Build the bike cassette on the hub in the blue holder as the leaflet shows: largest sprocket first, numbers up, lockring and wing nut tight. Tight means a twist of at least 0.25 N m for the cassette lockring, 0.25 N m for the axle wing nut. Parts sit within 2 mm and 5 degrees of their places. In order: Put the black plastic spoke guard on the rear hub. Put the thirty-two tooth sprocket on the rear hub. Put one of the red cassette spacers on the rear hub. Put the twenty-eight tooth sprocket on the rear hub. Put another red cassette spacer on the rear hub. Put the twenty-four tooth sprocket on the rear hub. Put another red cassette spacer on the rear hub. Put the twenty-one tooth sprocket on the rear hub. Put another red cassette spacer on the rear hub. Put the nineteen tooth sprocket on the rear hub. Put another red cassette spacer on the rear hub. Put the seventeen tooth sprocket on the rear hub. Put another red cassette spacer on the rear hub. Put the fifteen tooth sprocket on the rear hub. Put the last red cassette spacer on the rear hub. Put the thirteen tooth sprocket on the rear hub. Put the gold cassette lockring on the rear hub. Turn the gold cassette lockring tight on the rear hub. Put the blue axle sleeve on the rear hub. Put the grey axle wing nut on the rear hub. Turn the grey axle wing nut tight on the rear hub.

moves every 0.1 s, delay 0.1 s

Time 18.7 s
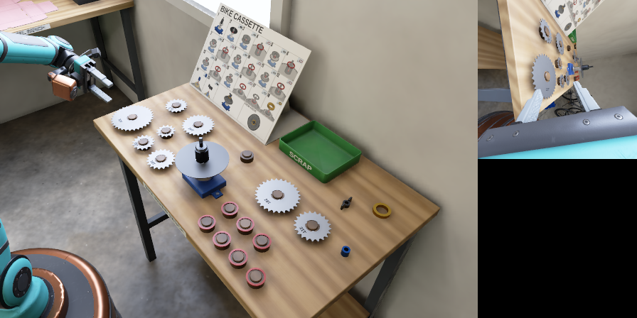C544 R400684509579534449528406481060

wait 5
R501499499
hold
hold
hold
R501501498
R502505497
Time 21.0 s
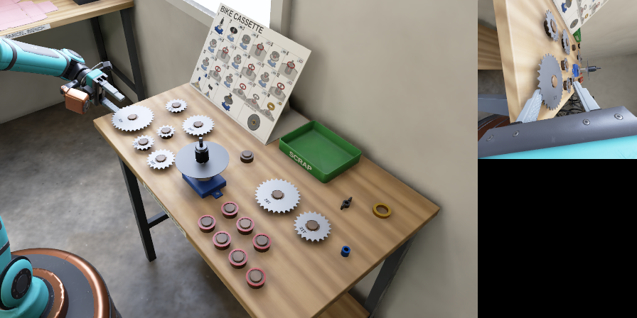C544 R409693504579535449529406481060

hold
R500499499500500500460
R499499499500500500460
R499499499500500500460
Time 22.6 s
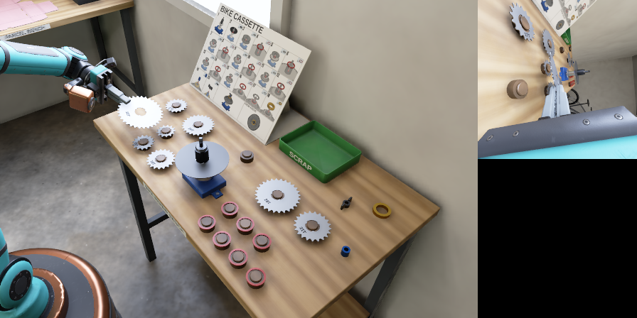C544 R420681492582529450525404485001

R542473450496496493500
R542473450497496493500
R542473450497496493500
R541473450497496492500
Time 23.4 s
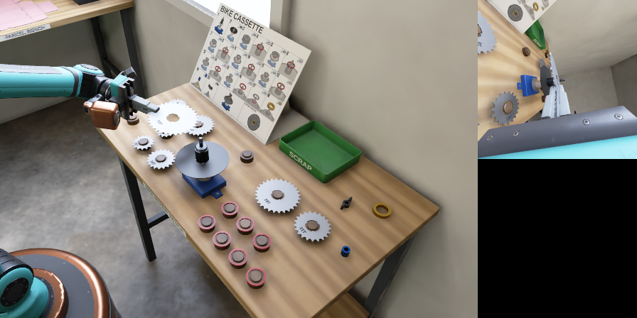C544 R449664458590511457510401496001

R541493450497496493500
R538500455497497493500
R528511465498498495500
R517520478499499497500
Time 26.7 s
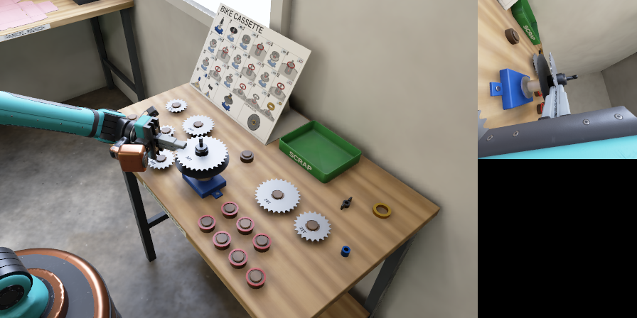C544 R467677437592500462500400501001

hold
R499498499
R498498499
R495498501
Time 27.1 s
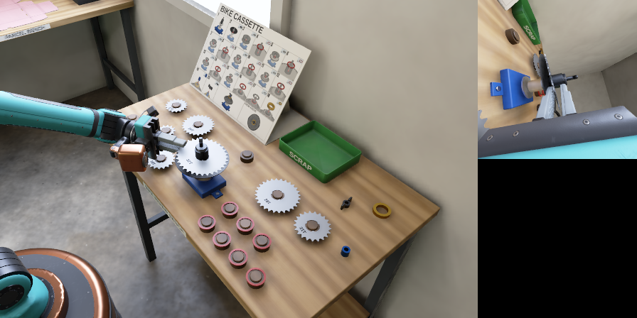C544 R467677437592500462500400501013

R490499503
R483498506501501501500
R479497507503502502500
R483492503511506504500
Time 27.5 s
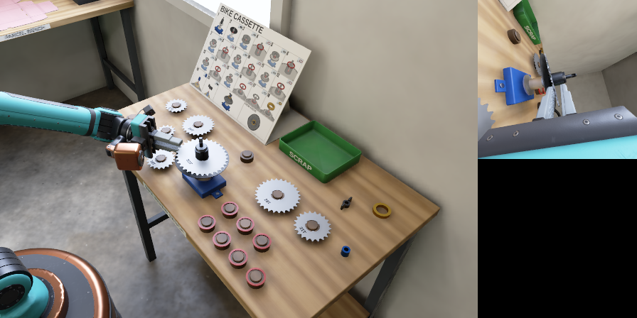C544 R463676438592500461501400500013

R491487497520511504540
R501479490530516498540
R506475487535521491533
R509473485538524488500
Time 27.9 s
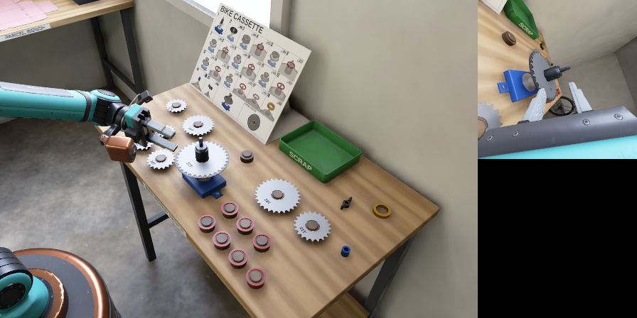C544 R460672437586513451500403475053

R510472485539526488500
R510473484539527489500
R511477483538528489500
R514485481536530488500
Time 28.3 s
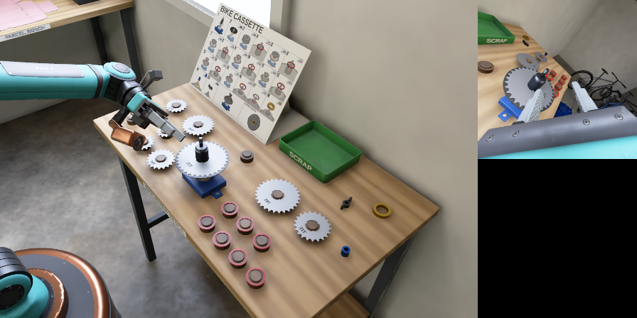C544 R464663432571529435473427438056

R518492479535531487500
R521498477534532486500
R522501476533533485500
R522502476531534484500
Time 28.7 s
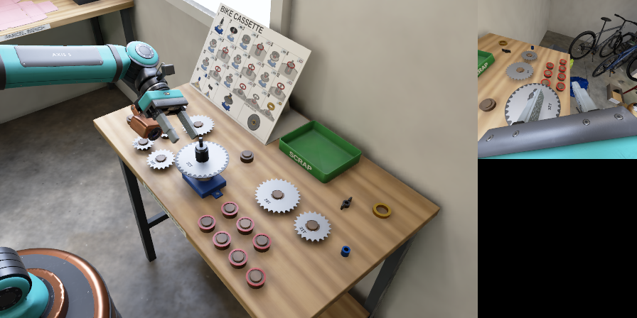C544 R471660425551549429438464431056

R522502477530535484500
R522502478529536484500
R522502478528538485500
R522502478526539485500
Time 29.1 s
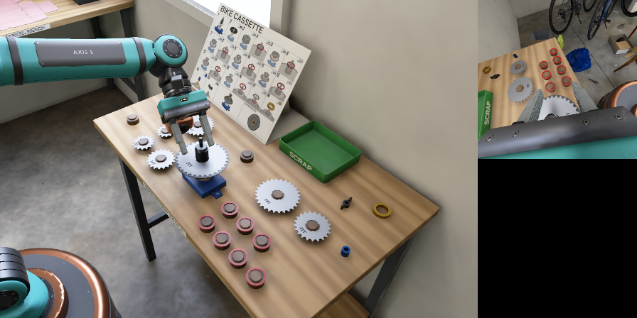C544 R479661417531567432409500458056

R522504479525540485500
R520508482524540485500
R517514485523541486500
R513522489522542486500
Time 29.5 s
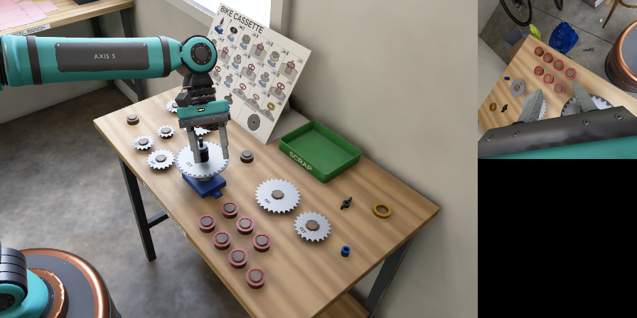C544 R486663411516580443402521503056

R509529493522543487500
R507532495521543488500
R507533496521544489500
R508534496520545491500
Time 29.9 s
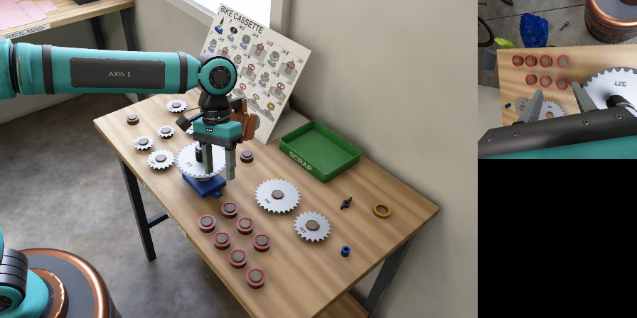C544 R490674407503593464427527563056

R508534496520545492500
R508532496519545493500
R508530496518543494500
R507524497515535495500
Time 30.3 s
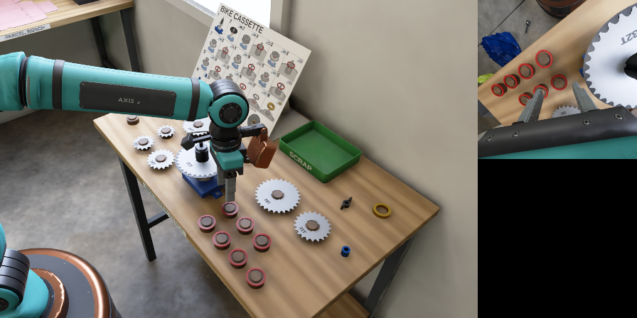C544 R494686406499599486475513596056

R505518498511526497500
R502508499506514498500
R500503500503506499500
hold
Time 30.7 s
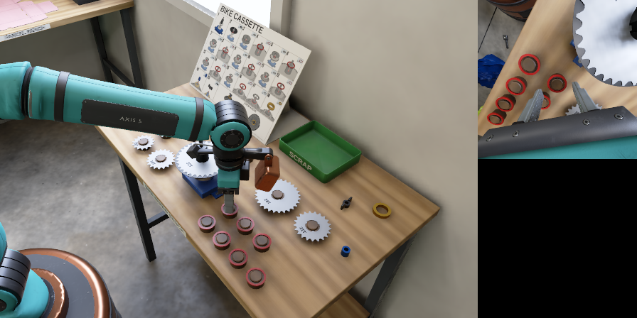C544 R496692405499600499504501600056

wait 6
R498498500
hold
hold
R499502500
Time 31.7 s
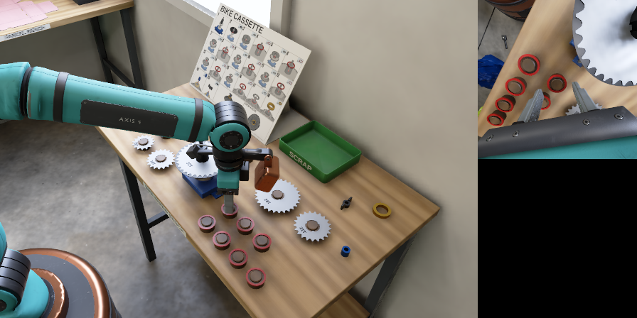C544 R496693405500600500505500600056

R499506500
R498512500
R498515500
R498514500
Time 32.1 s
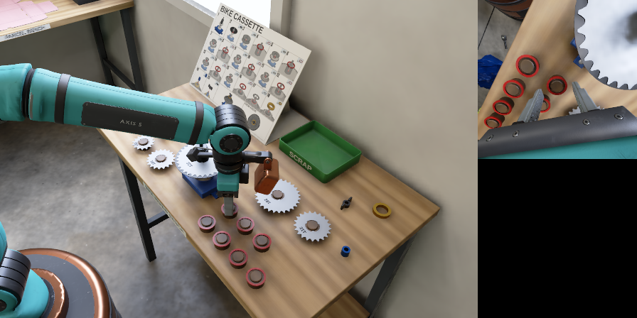C544 R495696405500600500505500600056

R499511500
hold
R499501500
hold
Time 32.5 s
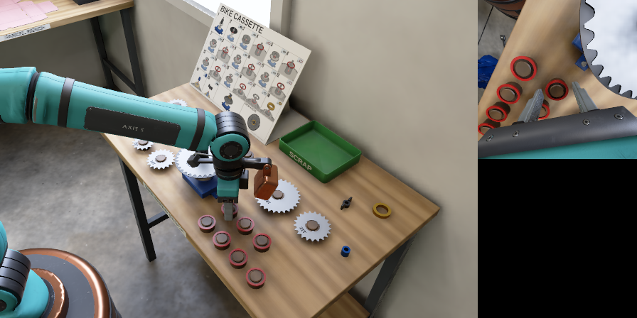C544 R495700405500600500505500600056

R498499500500500500460
R499499500500500500460
R499499500500500500460
R499498500500500500490
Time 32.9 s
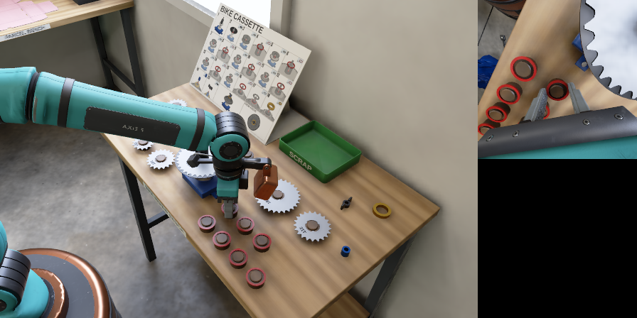C544 R495700405500600500505500600041

R499496500500500500490
R499491500500500499490
R498482501
R497472502
R494462507
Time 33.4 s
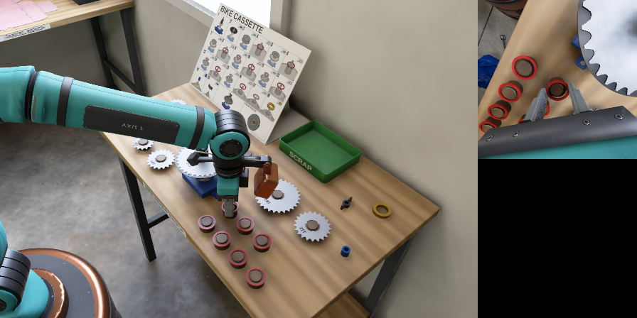C544 R495697405500600500505500600041

R490455512
R486449518
R484446522
R482446525
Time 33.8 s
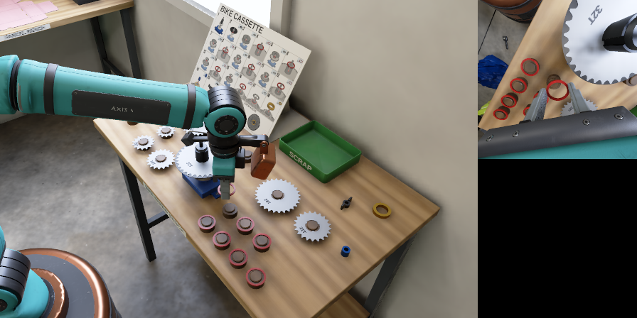C544 R493683409501600500505500600041

R482449526
R478457530
R475469536
R473485539
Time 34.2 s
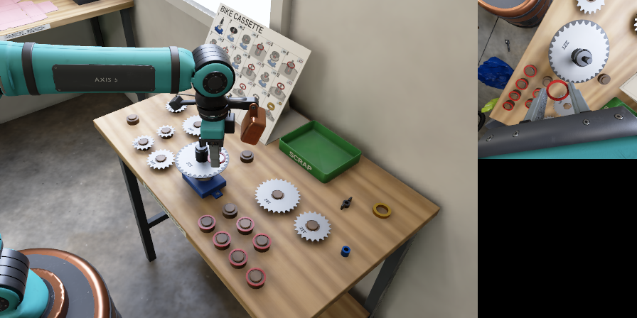C544 R487665418501600500505500600041

R475500537
R480513527
R488523516
R494526507
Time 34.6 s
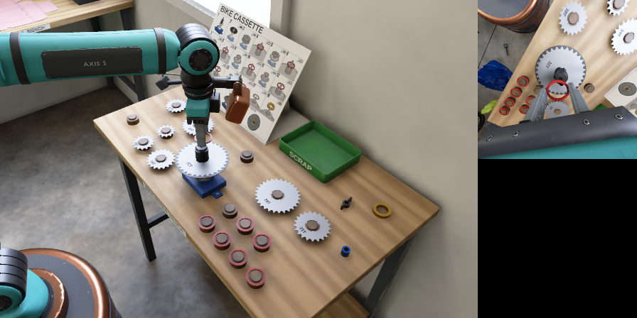C544 R479663431501600499505501600041

R498522502
R498514500
hold
hold
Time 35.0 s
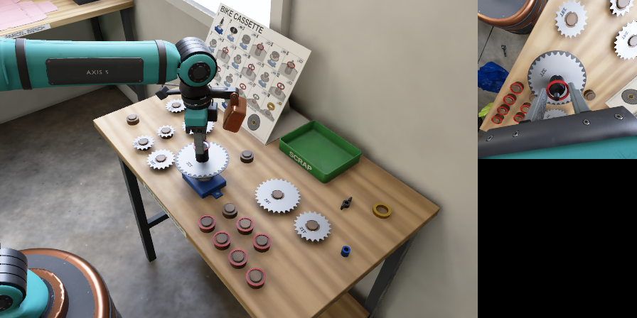C544 R478672433500600500505500600041

hold
R499499500
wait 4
R499499499500501501500
hold
R499501498
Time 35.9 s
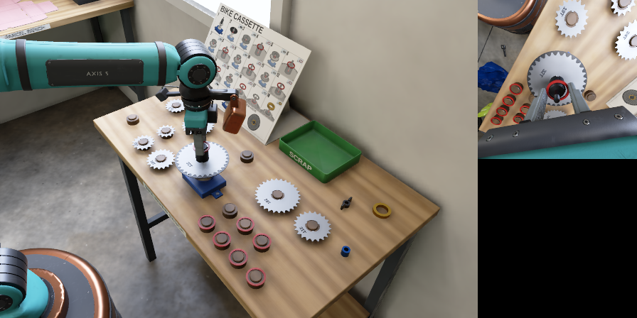C544 R477672433500600500505500600041

R499502499
R498502499
hold
hold
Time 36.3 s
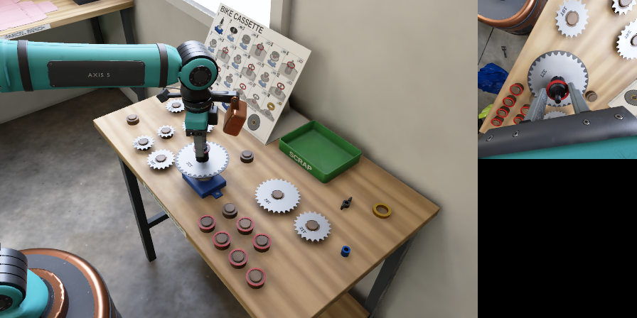C544 R477673432499600500506500600041

R499499500
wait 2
R499502500
R499506500
R499512500
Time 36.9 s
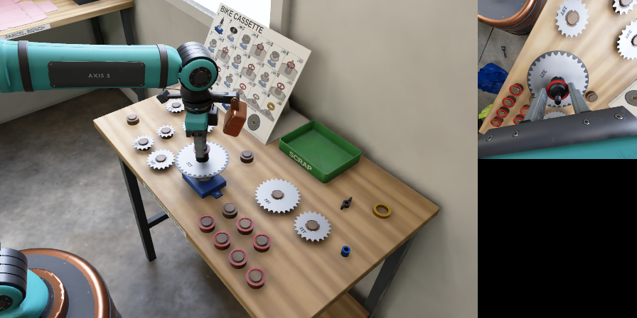C544 R477674432500600500506500600041

R499516500
R498515500
R498512499
R498506499
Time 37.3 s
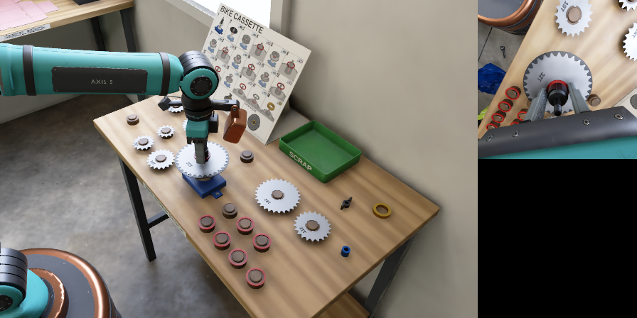C544 R477680432499600500506500600041

R499502500
hold
hold
R499498500500500500514
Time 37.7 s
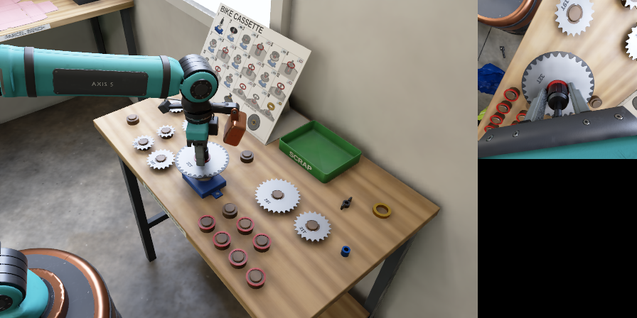C544 R477681432499600500506500600041

hold
hold
hold
hold
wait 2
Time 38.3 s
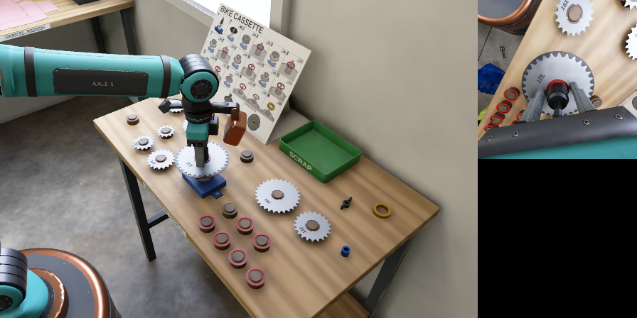C544 R477681432499600500506500600055

hold
R499496500500499499500
R499490500500498499500
R502483499498491500500
R507478499494482501500
